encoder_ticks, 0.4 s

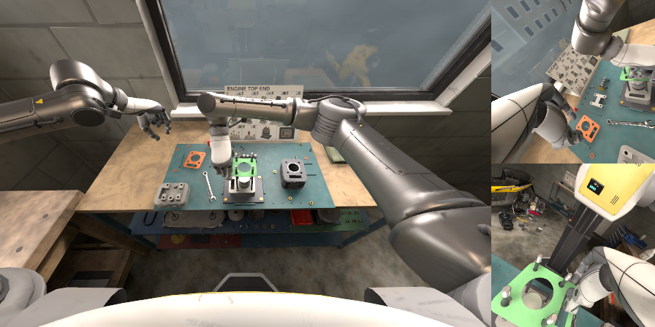R joints 80 18 -71 87 119 -100 -93, 487 58 181, -2 -9 -100, -100 -2 3, 2, tips 17 38 123, 19 64 124, 7 48 67, -11 47 60. L joints 53 85 -48 130 77 -55 27, 574 290 297, 0 0 -100, -82 58 0, 11, tips 15 -31 134, 17 -70 135, 7 -47 80, -11 -44 71. Torso joints 822. Base. Head 0 50. Camera 133 3 666, 64 0 -77, 0 -100 0
2963,2253,1245,3034,3399,909,992,2,17,38,123,19,64,124,7,48,67,-11,47,60,2646,3014,1500,3525,2924,1422,2360,11,15,-31,134,17,-70,135,7,-47,80,-11,-44,71,822,0,0,2048,2047,2617

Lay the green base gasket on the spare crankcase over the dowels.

2925,2232,1204,3006,3352,940,954,0,20,65,109,25,39,107,7,48,68,-11,46,61,2647,3015,1500,3525,2925,1421,2360,11,15,-31,134,17,-70,135,7,-47,79,-11,-44,71,822,0,0,2048,2047,2617
